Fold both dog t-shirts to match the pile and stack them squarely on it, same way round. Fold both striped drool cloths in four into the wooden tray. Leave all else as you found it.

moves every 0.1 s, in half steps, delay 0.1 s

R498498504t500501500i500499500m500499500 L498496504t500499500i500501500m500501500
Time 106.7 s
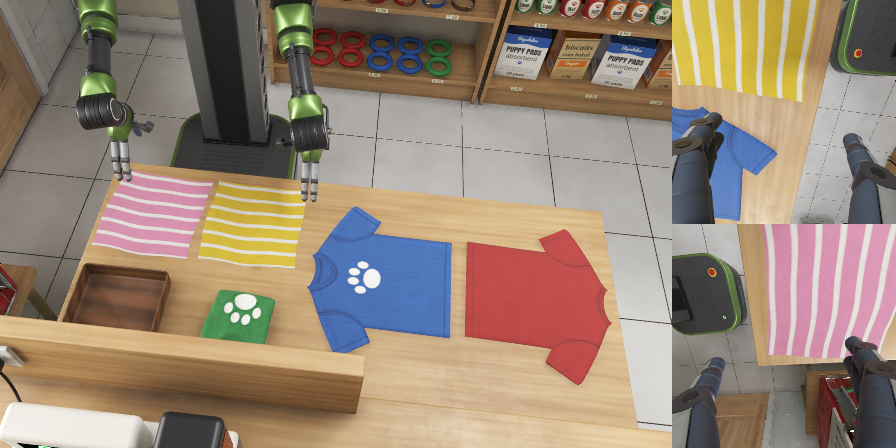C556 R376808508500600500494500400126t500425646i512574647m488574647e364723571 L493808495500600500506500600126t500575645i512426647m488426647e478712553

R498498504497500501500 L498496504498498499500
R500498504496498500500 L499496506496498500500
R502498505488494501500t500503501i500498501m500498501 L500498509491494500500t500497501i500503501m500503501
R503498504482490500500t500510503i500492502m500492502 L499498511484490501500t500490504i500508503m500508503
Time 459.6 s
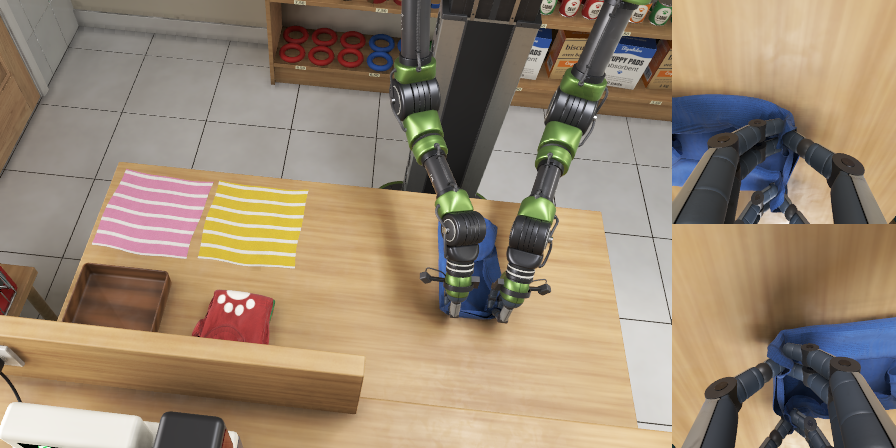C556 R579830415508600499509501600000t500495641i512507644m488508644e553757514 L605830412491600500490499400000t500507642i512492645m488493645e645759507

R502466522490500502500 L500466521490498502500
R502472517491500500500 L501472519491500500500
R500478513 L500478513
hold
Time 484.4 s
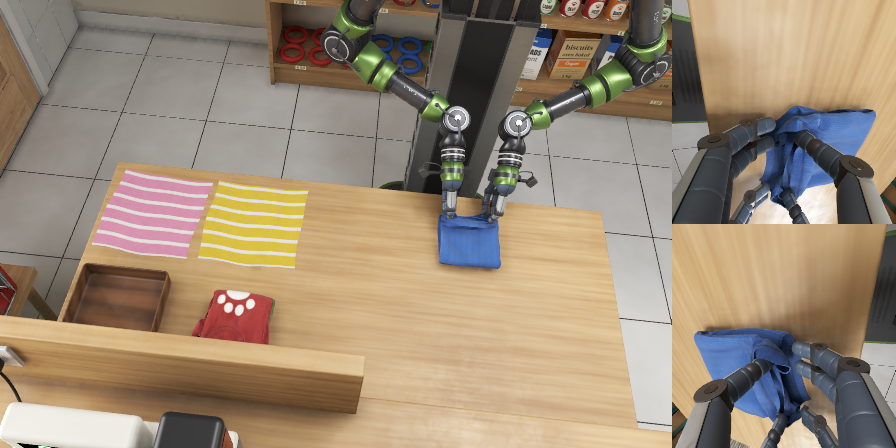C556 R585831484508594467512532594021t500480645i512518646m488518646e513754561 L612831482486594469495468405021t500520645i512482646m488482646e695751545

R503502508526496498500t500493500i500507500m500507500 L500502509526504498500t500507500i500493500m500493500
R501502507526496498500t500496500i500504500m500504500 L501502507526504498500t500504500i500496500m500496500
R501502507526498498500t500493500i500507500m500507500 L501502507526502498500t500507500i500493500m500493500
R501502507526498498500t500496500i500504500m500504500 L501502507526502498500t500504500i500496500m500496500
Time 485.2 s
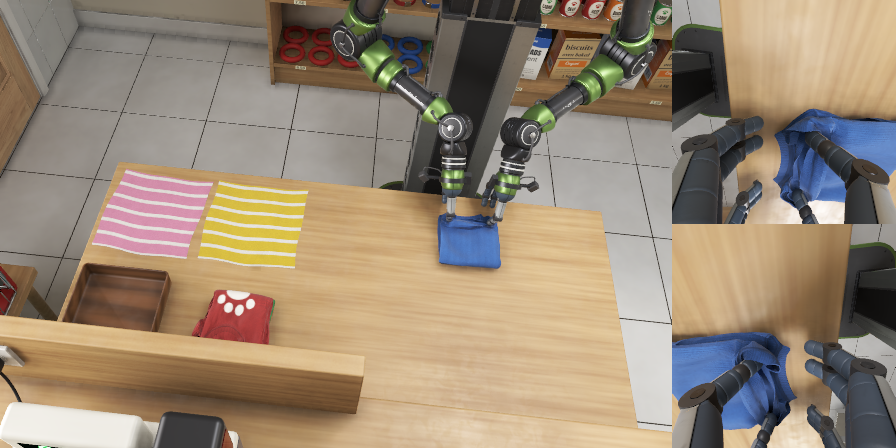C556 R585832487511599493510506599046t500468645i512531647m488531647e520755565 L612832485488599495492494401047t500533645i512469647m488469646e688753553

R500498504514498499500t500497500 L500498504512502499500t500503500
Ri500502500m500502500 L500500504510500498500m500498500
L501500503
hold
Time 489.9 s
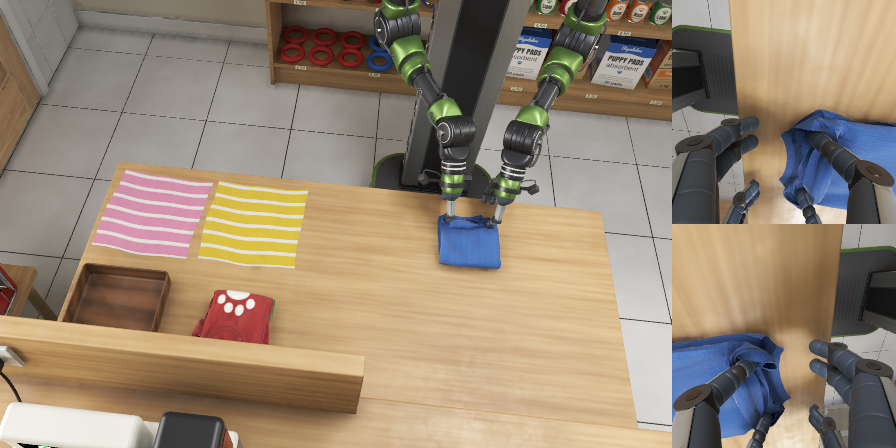C556 R585832488512599502509497600055t500464645i512535647m488535647e547762583 L612832486488599505491504401055t500536645i512465647m488465646e663761574

R499506502504500500500t500499500m500501500 L499506502504500500500t500501500i500499500
R501506503504500500500t500498500i500501500 L499508502504500500500t500501500i500498500m500499500
R501506503m500501500 L501506503
Rt500498500i500502500m500501500 L501506503t500502500m500498500
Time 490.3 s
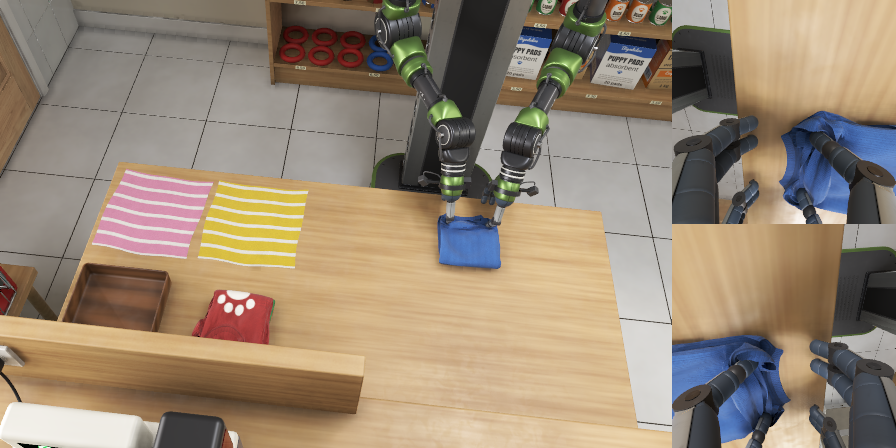C556 R585833488512599504509495599056t500463645i512536646m488536647e547762582 L612833486488599507491506401056t500537645i512464647m488464646e663761573

R500504504 L502504505
R500502509t500497501m500502500 L502502510t500502500i500499500
R501502514 L501500514t500502500
R502502522t500496501i500502500m500502500 L502500522t500503500i500498500m500498500
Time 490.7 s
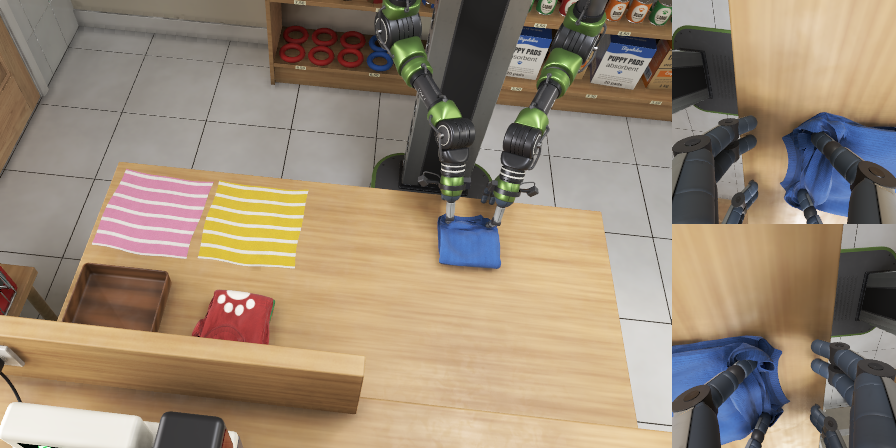C556 R585834488512599504509494599059t500461645i512537646m488537646e547762582 L612834486488599507491506401060t500539645i512463646m488463646e663761573

R503502529 L503500529
R502502535t500498500i500502500m500502500 L503500533i500498500
R503502542 L504500540
R504502545500500500500i500502500m500502500 L503500542t500501501i500498500m500498500
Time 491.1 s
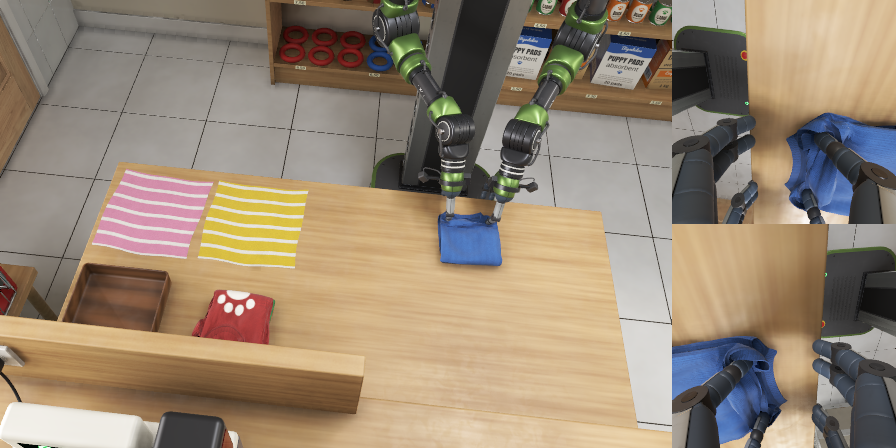C556 R585834492512599504509495599066t500456646i512539646m488539646e546761584 L612834490488599507491506401064t500542645i512461646m488461646e665761575

R503504549 L504502545498500499500
R503502549t500501500m500502500 L503502547i500498500m500498500
R503504549500500500500i500501500 L504502548
R505502550i500502500 L505502550499500502500m500498500
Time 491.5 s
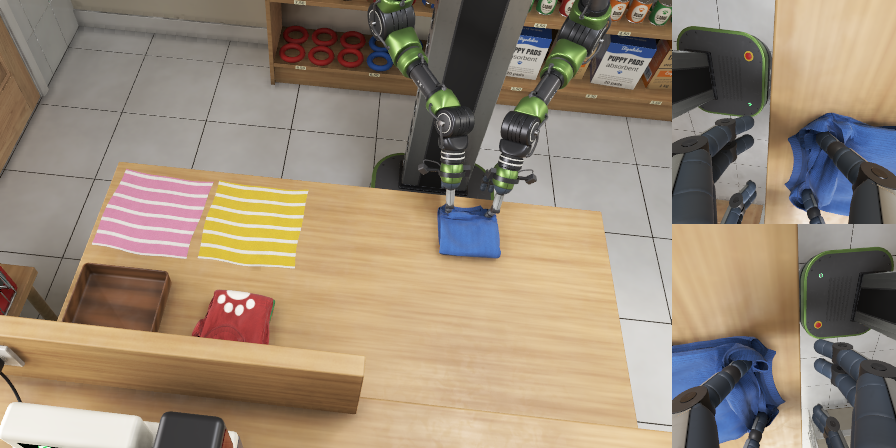C556 R586834499512599503509495600068t500456646i512540646m488541646e543761589 L613834496489599506491505401068t500544646i512459646m488459646e668760579

R503504549500500500500m500501500 L504502548t500499500i500499500
R503502549t500501499m500501500 L504502548i500498500
R504502545500500500500 L504502543500500500500
R503502542i500501500m500501500 L504502540
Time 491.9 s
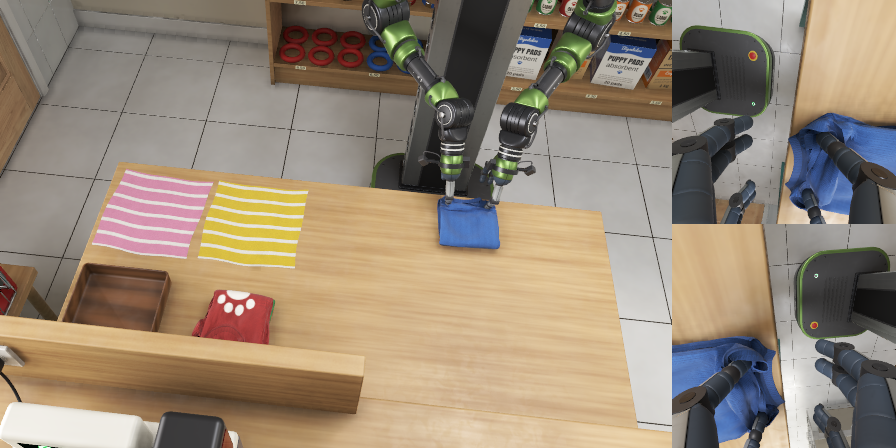C556 R587834506512599503509496600069t500456645i512542646m488541646e539760594 L613834504488599505491504401069t500544646i512458646m488458646e673759584

R504502536500500500500m500501500 L504502536498500499500
R502502530 L502502530
R501502523t500501501 L501500523t500499499
R501502519500500500500 L501500516
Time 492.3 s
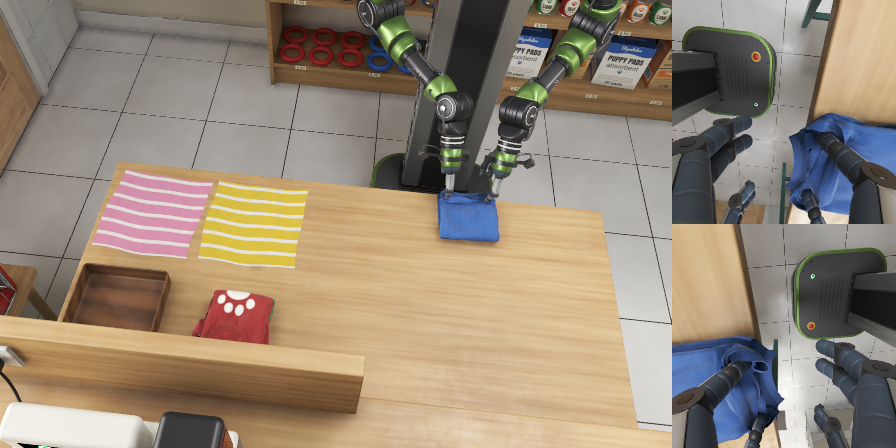C556 R587834511512599502509497600070t500456645i512542646m488542646e536759597 L614834509488599504491503400070t500544646i512457646m488458646e677757586

hold
hold
L501500503
hold
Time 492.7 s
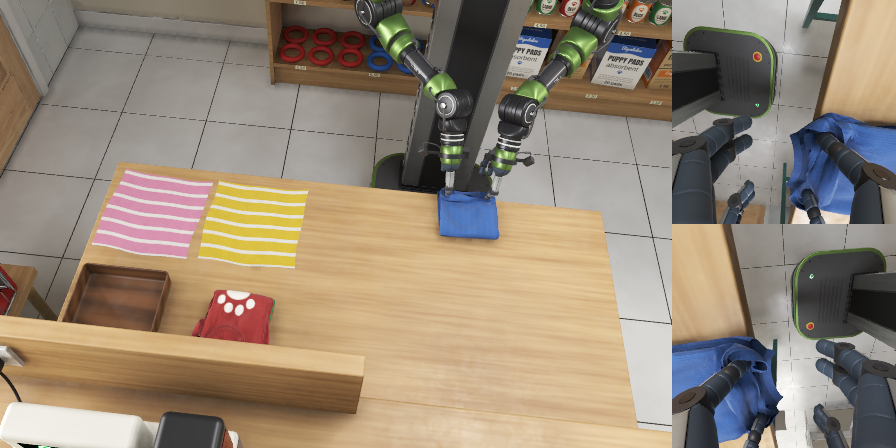C556 R587834512512599502509497600070t500455646i512543646m488542646e535758598 L614834510488599504491503400069t500544645i512457646m488458646e678757587

Rt500502500
hold
Rt500503500 Lt500499501
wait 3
R501504503495502502500t500501500i500501500m500501500 L499504502496500500500t500501500i500499500m500498500
R500506504488502501500m500502500 L500506504488498501500
R502508505480502503500 L499508506481498501500
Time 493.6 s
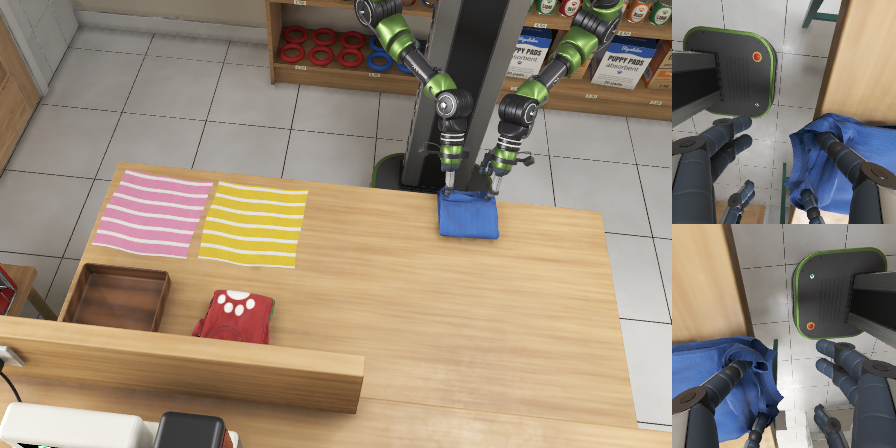C556 R587834512512599501509498600069t500456645i512543646m488542646e534758598 L614834510488599503491502400070t500544646i512457646m488457646e678757587

R502510505474502502500t500500501i500501500 L499510506474496502500t500501500i500499500
R502512505471504503500 L499510506471496503500
R503512504471504503500 L497512505470496505500t500501500
R501512503471504503500t500499500 L498512504470498505500t500501500
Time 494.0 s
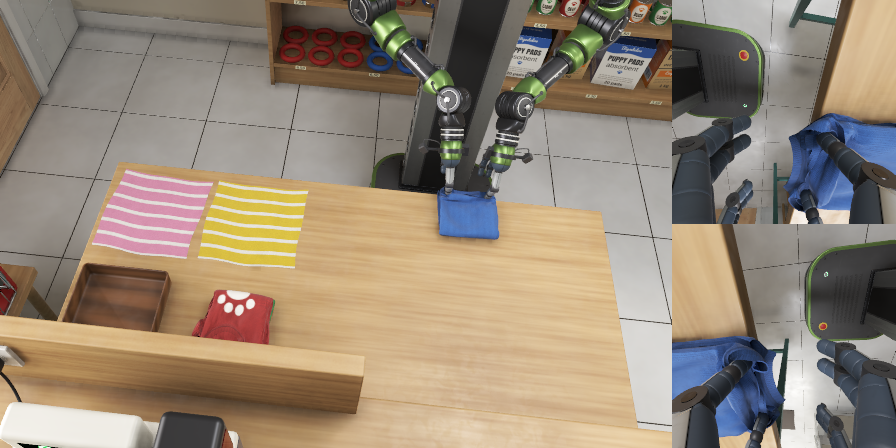C556 R587836513510599487511512599071t500456646i512543646m488544646e530757600 L614836511488599490493489401071t500545646i512456646m488456646e683756587

R502512501470504502500t500500499m500499500 L499512502469498504500
R502512501468504501500 L499512502469496504500
R502512501468504501500t500501500i500499500 L497512501467496503500t500499500i500501500m500501500
R501514498467504503500t500500501 L496512500467496503500
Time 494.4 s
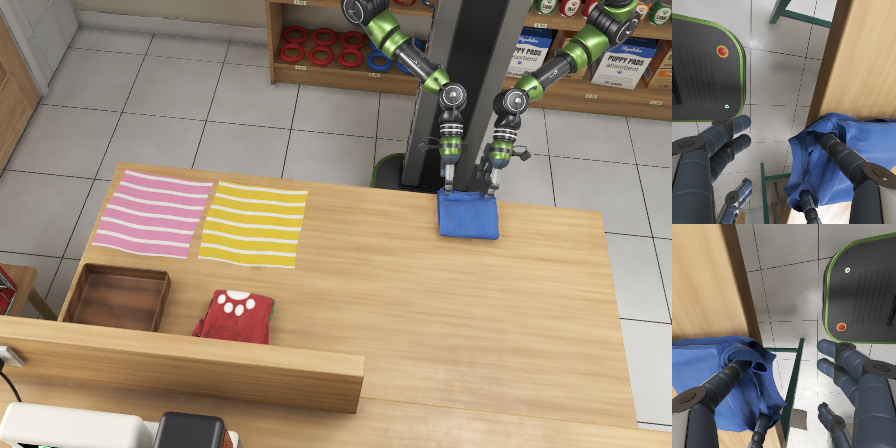C556 R588837513509595472512527595070t500456645i512544646m488543646e526756599 L614838511486596474495473404072t500545646i512456646m488456646e688755585

R501512498465504502500t500501500 L496512498466496505500
R502512496465504502500 L496512498466496505500t500499500
R502512496465504502500 L497512496466496505500
R502512496465504502500i500499500m500499500 L497512496466496505500t500496500i500503500m500504500
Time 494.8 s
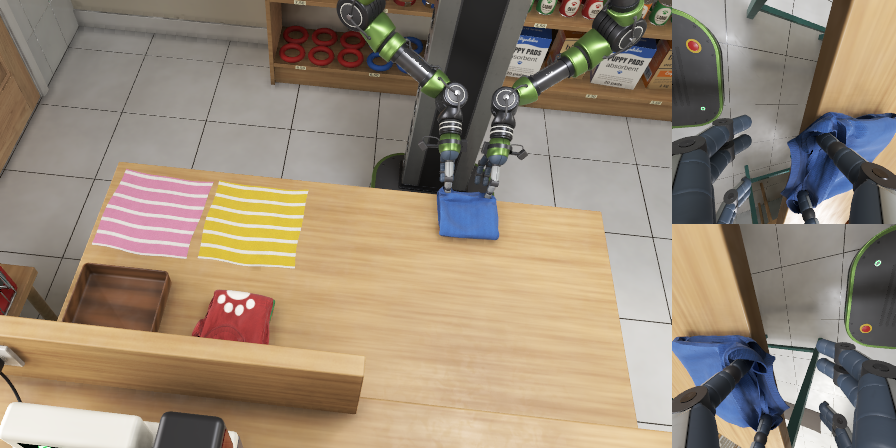C556 R588839512506589455514544589069t500457645i512543646m488543646e523756595 L613839510485589457497456410070t500544646i512457646m488457646e691755580

R503512495465504502500t500501500 L496510495466496505500t500499500i500501500m500501500
R503510495465504502500 L497510496466496505500t500496500i500504500m500504500
R503510495467504503500 L497510496466496505500t500500499i500501500m500500501
R502510496470504502500i500499500m500498500 L497510496469496504500t500501500
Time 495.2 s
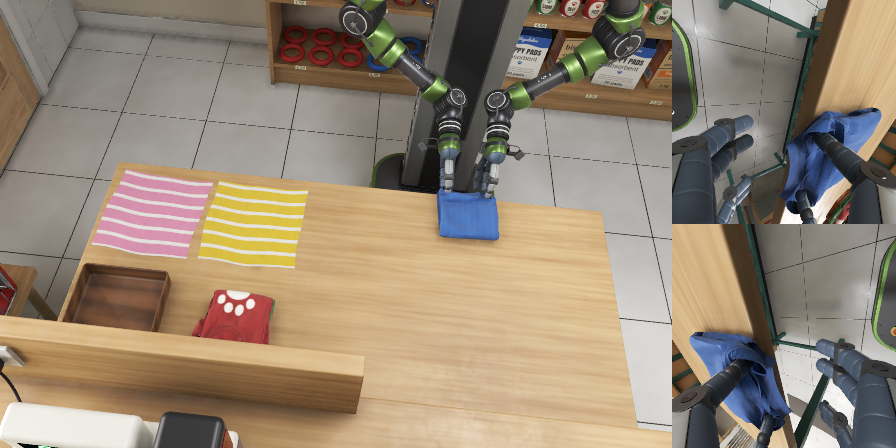C556 R588841511504579439515560579068t500458645i512542646m488543646e524758590 L613841509485580441500441419065t500541645i512459646m488460646e690756574

R503508495470504502500t500501500m500499500 L497510496470496505500t500501500
R500508496472504501500i500498500m500498500 L496508495473496504500
R501506494474504502500i500499500m500499500 L497508496474496502500t500499500i500501500m500501499
R500506496477502501500i500499500 L498506495477496501500i500500501
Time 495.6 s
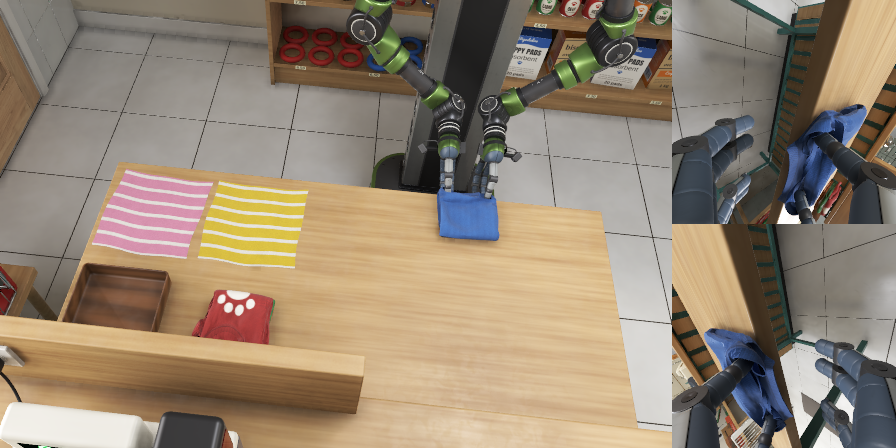C556 R588842510502568427516572568066t500458645i512541646m488541646e528759585 L613842508484569429504429430066t500542645i512460646m488459647e685758569

R502504496478502502500i500499500m500499500 L500506496478498502500i500500501
R501504498483502502500 L497502496483498502500i500499500
R501502498486502501500 L498502499486498501500i500500499
R501502498490502502500 L498502499490498502500
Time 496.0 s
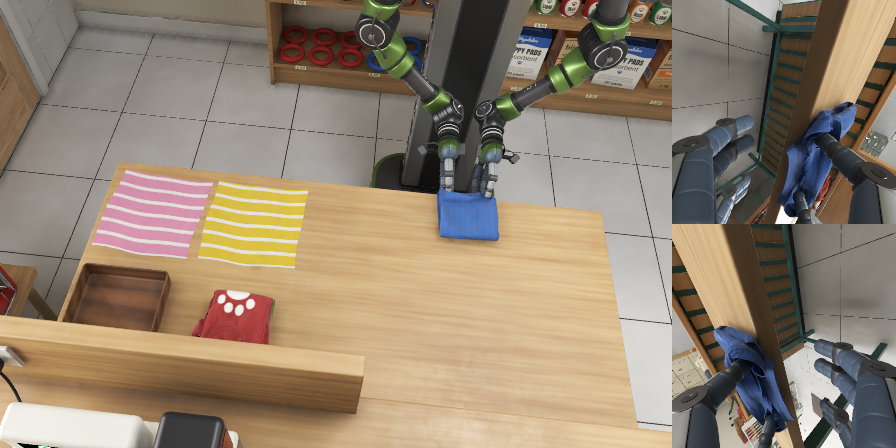C556 R588843509501560420516579559065t500459645i512541646m488541646e534760583 L612843507484560422505421438065t500542645i512459647m488460646e679759567

R501502498493502501500 L500502500493498501500
hold
L500500500
hold
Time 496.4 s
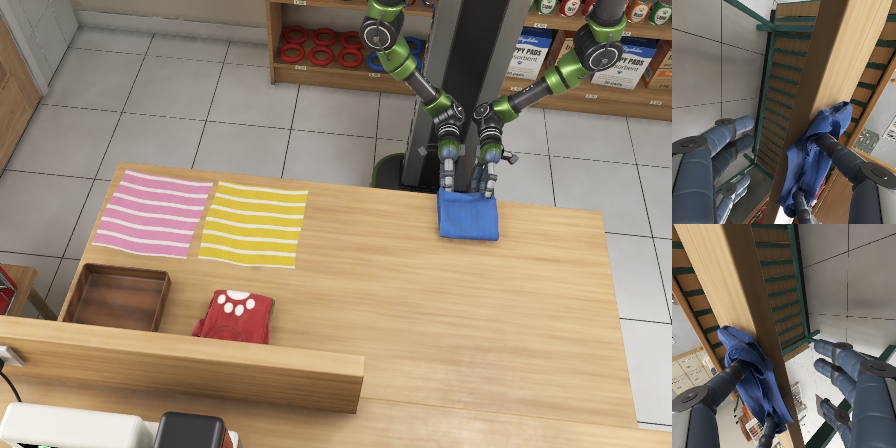C556 R588843509500557418517581556065t500459645i512541646m488540646e537761581 L612843507485557419506419441065t500542645i512460646m488460646e676760567

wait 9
Rt500501500i500498500m500498500 Lt500498500i500501500m500501500
Rt500503500 Lt500497500i500503500m500503500
Rt500501500i500499500m500499500 L499500502t500499500i500501500m500501500
R501498503t500503500i500498500m500498500 Lt500497500i500502500m500502500
Rt500510498i500492499m500492499 L499498502t500490499i500508500m500507500
Rt500501500i500499500m500499500 L499498502t500498500i500501500m500501500
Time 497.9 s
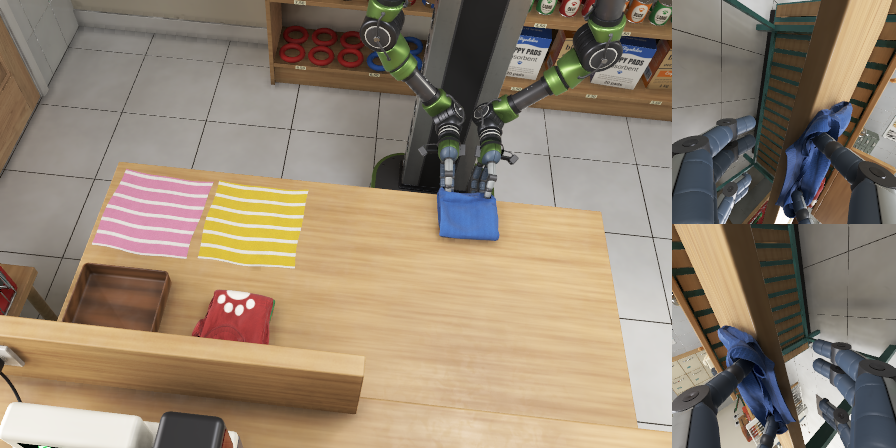C556 R588843509500557418517581556060t500461645i512538646m488538646e537761581 L612843507485557419506419442060t500539645i512462646m488462646e676760567

Rt500508499i500493499m500493499 Lt500491499i500507500m500507500
R502498501t500500501i500500501m500500501 Lt500499500i500501500m500501500
Rt500506500i500496500m500496500 L497498501t500494500i500505500m500504500
R500496500t500500501i500500501m500500501 L498496499t500499500i500501500m500501500
R501494498t500508499i500494499m500494499 L498494499t500492499i500506499m500506499
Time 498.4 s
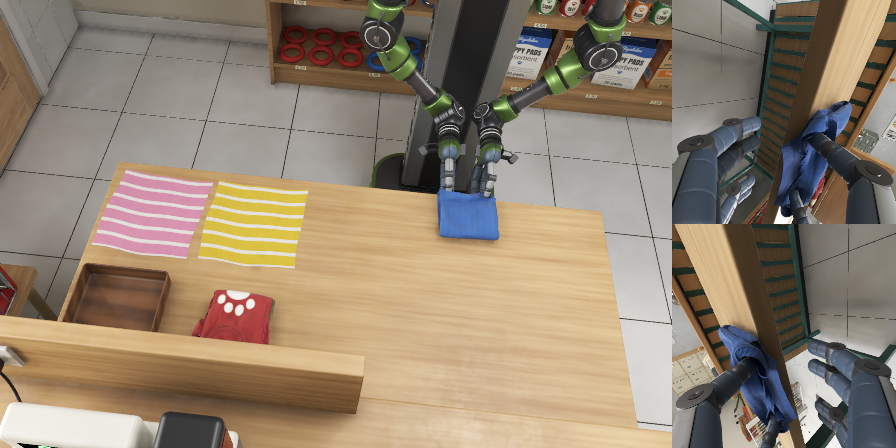C556 R588843509500557418517581556049t500467645i512533646m488533646e537761581 L612843507485557419506419442050t500534645i512468646m488467646e676760567

R499494497t500503500i500496500m500496500 L499494497t500496500i500503500m500503500
R499492497t500507498i500495499m500495499 L499494497t500494499i500505499m500505499
R499494497t500500501i500500501m500500501 L499494497t500500501i500500501m500500501
R499492497503498499500t500503500i500498500m500498500 L499492497503502499500t500498500i500501500m500501500
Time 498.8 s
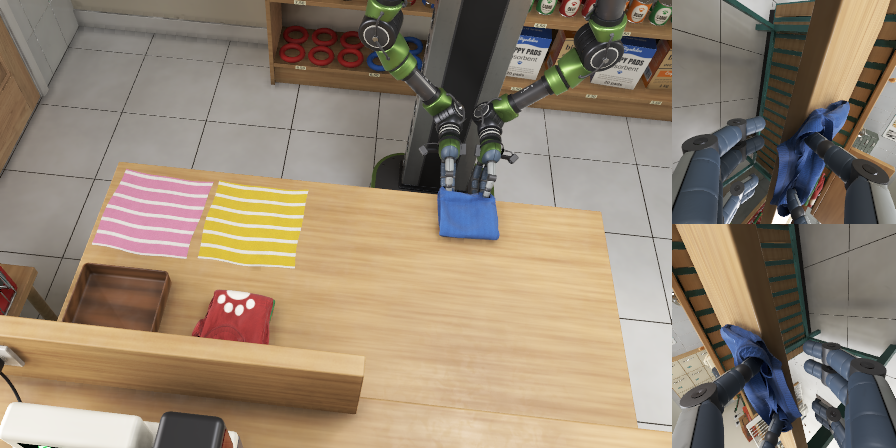C556 R588842508500557418517581556040t500471645i512528646m488528646e536761582 L612842506485557419506419442041t500530645i512472646m488472646e676760567

R499492497t500508498i500494499m500494499 L500490496t500492498i500505499m500505499
R499490497t500504500i500495500m500495500 L500490496504502500500t500496500i500504500m500504500
R497490496504500500500t500503501i500496501m500496501 L502490496504500500500t500496501i500504501m500504501
R500490496t500502501i500497501m500497501 L502490496504500500500t500498501i500503501m500503501
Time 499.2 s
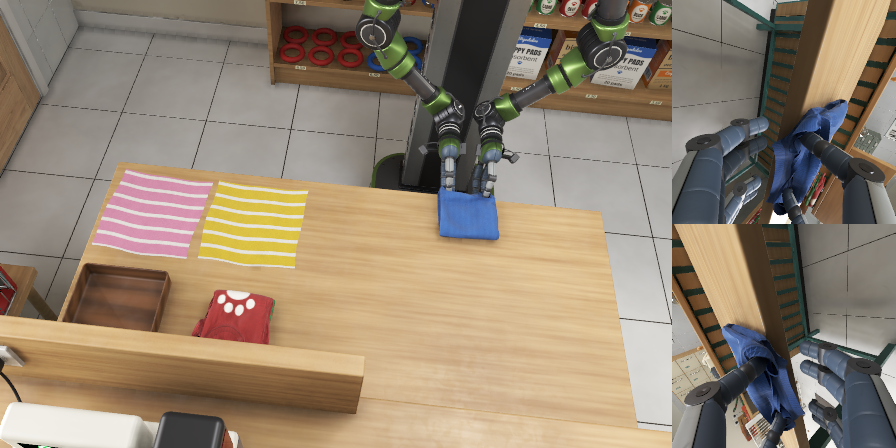C556 R588840508500558418517580557032t500475645i512524646m488524646e534760582 L612840506485559420506420440034t500526645i512475646m488475646e678760568

R500490496504500500500t500504500i500496500m500495500 L502490496504500500500t500496500i500504500m500504500
R499490497505498498500t500501500i500499500m500499500 L500490496504500500500t500495500i500505500m500505500
R497490496t500507498i500494498m500494498 L500490496504500500500t500495500i500505500m500505500
R497490496505498498500t500504500i500495500m500495500 L499490497505502498500t500496500i500505500m500505500
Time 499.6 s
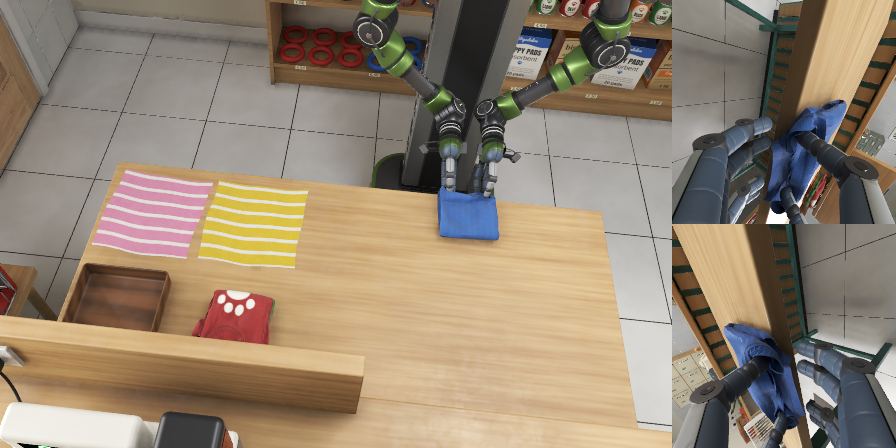C556 R588839507501560420516579559026t500478645i512522647m488521647e532760583 L612839505485561422506422438025t500522645i512480647m488479647e680759569

R497488496507500499500 L499488497507502499500t500495500i500505500m500505500
R499486497512500499500t500502501i500497501m500497501 L502486496510502498500t500495500i500505500m500505500
R499486497512498499500t500504500i500496500m500495500 L502486496512502499500t500495500i500505500m500505500
R499486497512498499500t500504500i500495500 L502486496512502499500t500496499i500503499m500503499
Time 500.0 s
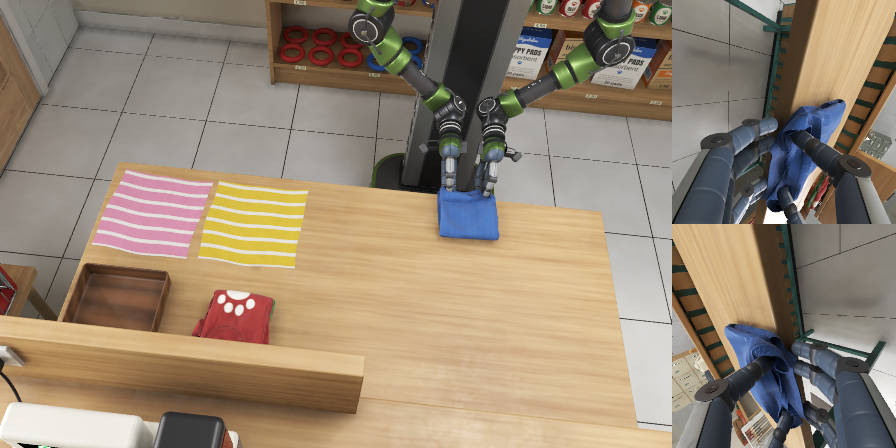C556 R588837507501564423517576563017t500483645i512516647m488516647e530759585 L612837504484564425505424435014t500516645i512485647m488485647e683758570

Rt500504499i500496499m500496499 L501490498t500489496i500509497m500509497
Rt500512495i500490496m500491496 Lt500482491i500514494m500514494
R500496500503500499500t500518491i500485494m500485494 L498496499503500499500t500485493
L500498500
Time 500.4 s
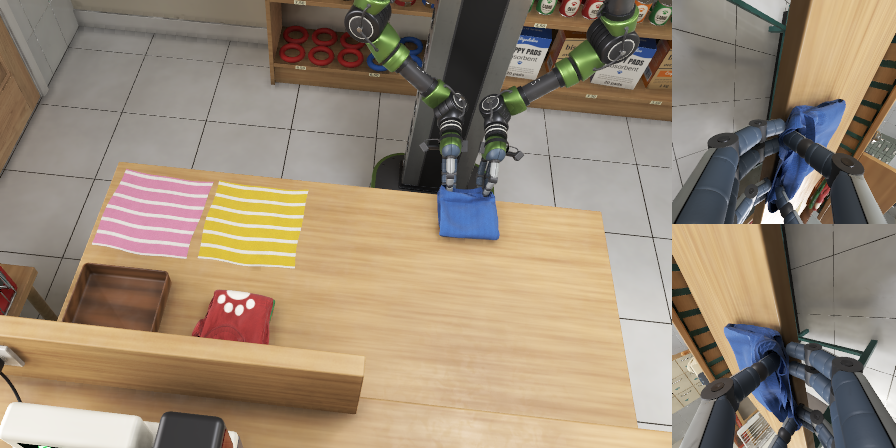C556 R588836506502567426516573566000t500491643i512509645m488508644e527759587 L612836504484567428504427432000t500507642i512493644m488492644e686757572

Rt500513494i500489496m500489496 Lt500488494i500510496m500511496
Lt500487494
hold
Rt500514493i500489495m500489495 Li500511495m500511495
Lt500487493m500512495
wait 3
R498496499 L500496500502500501500
R499492497504498500500 L501492498504500500500
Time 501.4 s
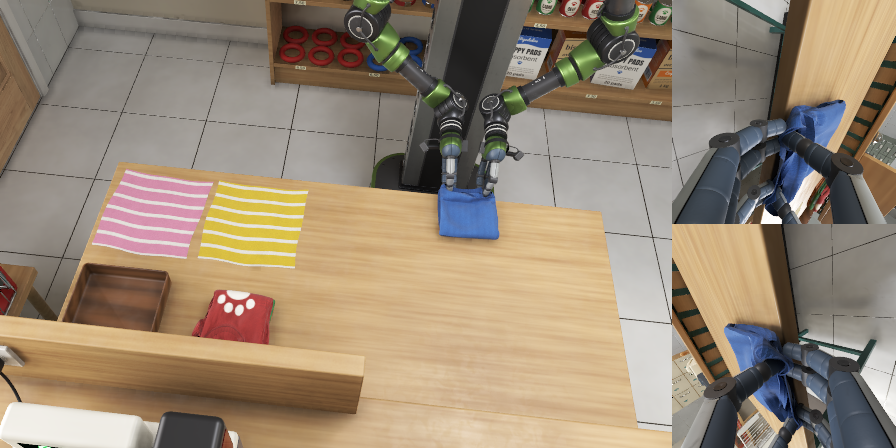C556 R588836506502567426517573567000t500493642i512507645m488506644e527759587 L612836504484568428504428431000t500506642i512494644m488493645e686757572

R498484495507498499500i500488495 L500484496507502499500
R499478493512498499500 L499478493510502498500
R498470490514498499500 L500470491514502499500
R497466489516498499500 L499464488516502499500
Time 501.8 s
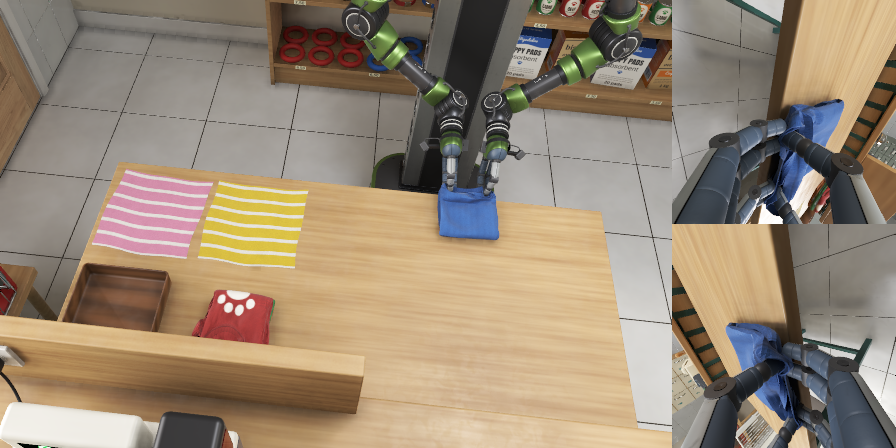C556 R588834505503570429516570570000t500493642i512507645m488507644e526758589 L612834503484571431503430428000t500506642i512494644m488493645e688757573

R498462487517498498500 L500462487519502499500
R498460487517498498500 L500460487517504498500
R498462487517498498500 L500462487516504499500
R499464488514496499500 L499464488514504499500
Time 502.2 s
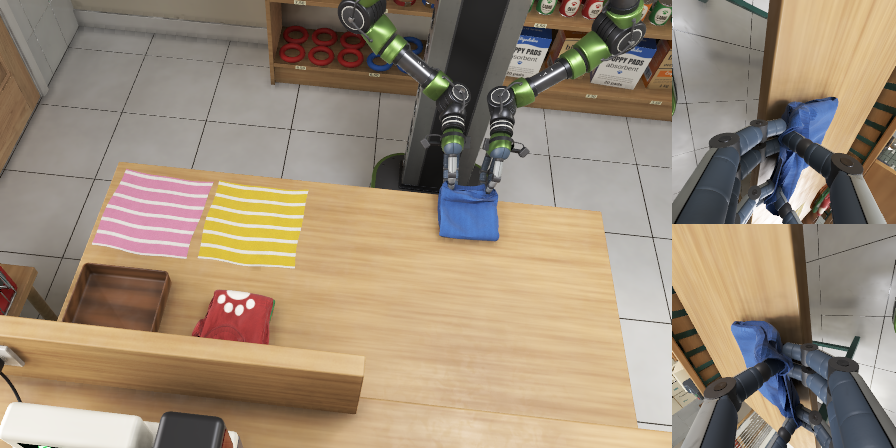C556 R587829504504577436516563576000t500493642i512507645m488507644e524757593 L612828501484577438502438422000t500506642i512494644m488493645e690755578

R498470490512496499500 L500470491512502499500
R499478493507498499500 L499478493
L500486496504500500500
R500494500503500499500
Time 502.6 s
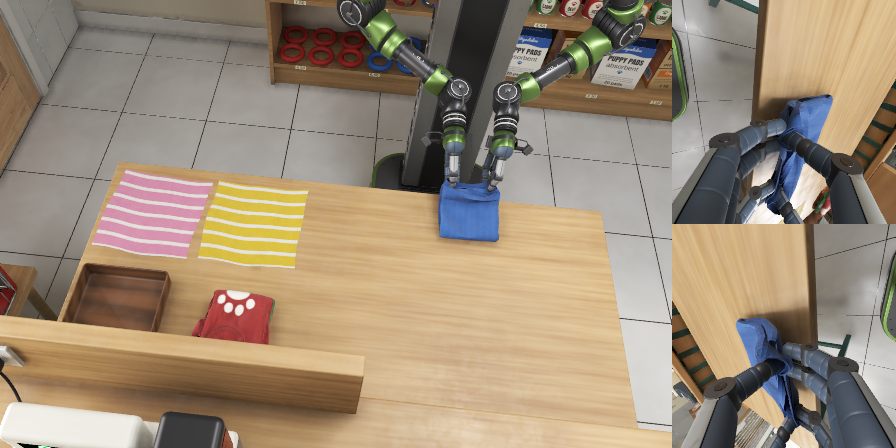C556 R587824502506580441515558580000t500493642i512507645m488507644e523756597 L612824500484581443500443418000t500506642i512494644m488493645e691754582

hold
hold
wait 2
R499496497 L500498500
R500494496503500499500 L499494497503500499500
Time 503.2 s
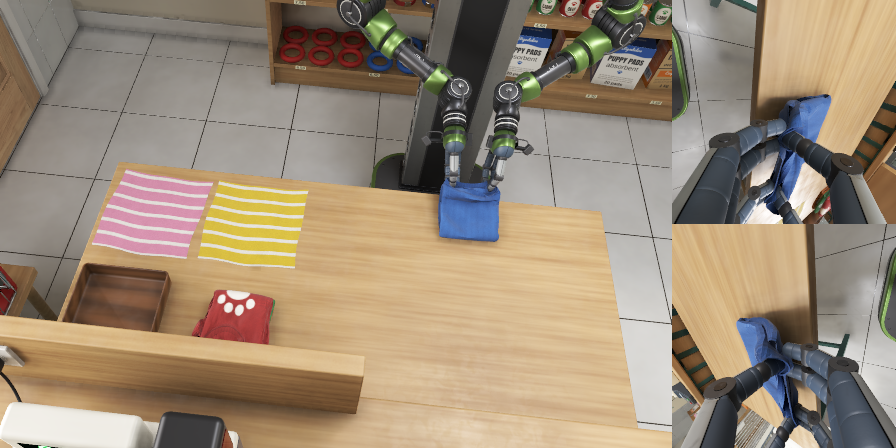C556 R587824502506581442515557581000t500493642i512507645m488507644e523756597 L612824500484581444501443418000t500506642i512494644m488493645e691754583

R498486490504500500500 L499488493505500498500
R498480487507500499500 L499480488507502499500
R498472483510498498500 L499474484510502498500
R500466479513498498500 L500466479512502499500
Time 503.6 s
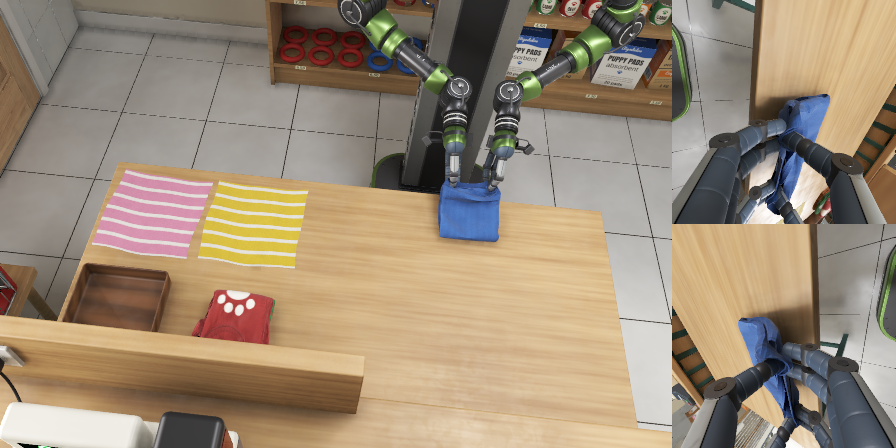C556 R587822501506582443515556582000t500493642i512507645m488507644e524756598 L612822499484582446500445416000t500506642i512494644m488493645e690754584

R497462476514498499500 L500462475516502499500
R498458474517498498500 L499456472516502499500
R497454471519498499500 L498452470519502499500
R498450470519496499500 L498450470519502499500
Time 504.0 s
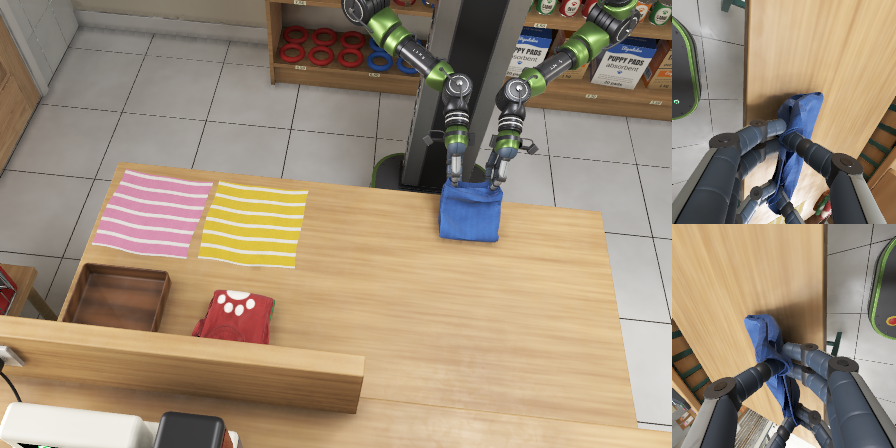C556 R587817498507586450515549586000t500493642i512507645m488507644e527756600 L612817496484586452499452413000t500506642i512494644m488493645e688754587

R498448470521496500500 L498448470521504500500
R498446470522496498500 L498446470521504500500
R499446472522496498500 L498446470522504498500
R498448474522496498500 L498446474520504497500
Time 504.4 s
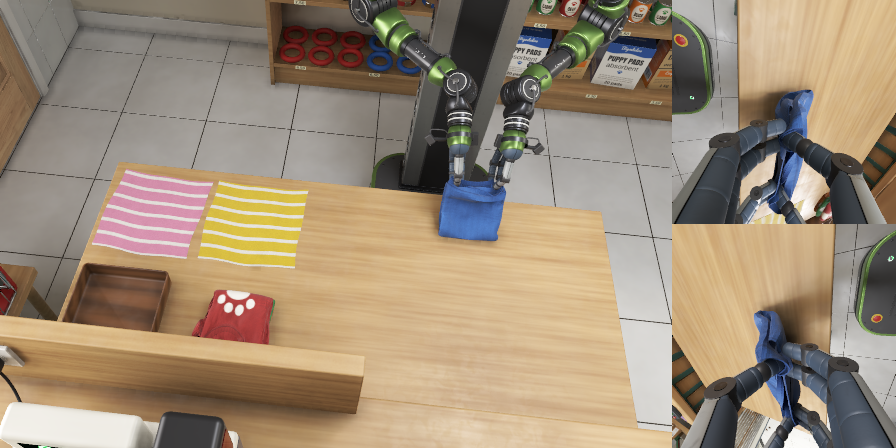C556 R587810493509591459514539591000t500493642i512507645m488507644e532757600 L612810491484591462498461408000t500506642i512494644m488493645e682756589

R499450477519496499500 L499450477520504497500
R499452481519496499500 L499452481519504499500
R499452484519498499500 L499454484519504499500
R499454488519498499500 L499454486519504499500
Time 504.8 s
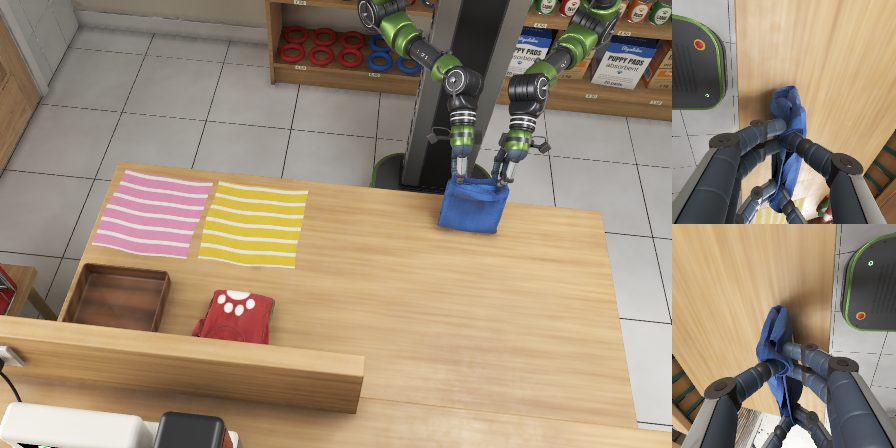C556 R586802489510595469512529595000t500493642i512507645m488507644e537759596 L611802487484595472495471404000t500506642i512494644m488493645e676758586

R499452488522498498500m500488495 L499452488520504497500
R498450490522496498500 L499450488522504498500
R498448490523496499500 L499448488524504497500
R498448490523498499500 L499446488524504497500
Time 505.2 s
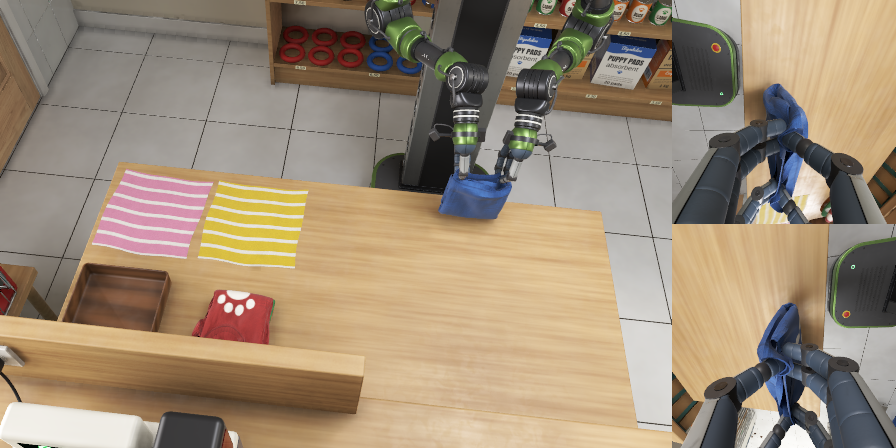C556 R586795487512597480512519598000t500493642i512507645m488507645e542761591 L611795485484597483493481402000t500506642i512494644m488493645e670760582

R500448491524498497500 L498446490524504497500
R500448491524498497500 L500448491524504497500
R499450493522498498500 L500450491522504498500
R498452495522498498500 L499454493522504498500
